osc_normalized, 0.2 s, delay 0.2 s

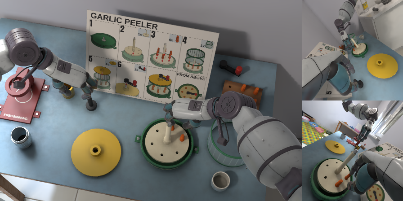R 574 -268 77, 5 16 -99, 19 97 16, 25, tips 22 35 153, 30 80 154, 6 81 154. L 591 67 154, 0 -1 -100, -7 100 -1, 32, tips 22 -32 153, 30 -84 154, 6 -85 154. Camera 33 -260 1387, 42 7 -91, 16 -99 0

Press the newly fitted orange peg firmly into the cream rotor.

[-0.003, -0.001, 0.037, 0.000, 0.000, 0.000, 0.58, 0.000, 0.000, 0.000, -0.001, 0.007, 0.004, 0.000, 0.000, 0.000, 0.001, 0.000, 0.000, 0.000, 0.000, 0.000, 0.46, 0.000, 0.000, 0.000, 0.000, 0.000, 0.000, 0.000, 0.000, 0.000]
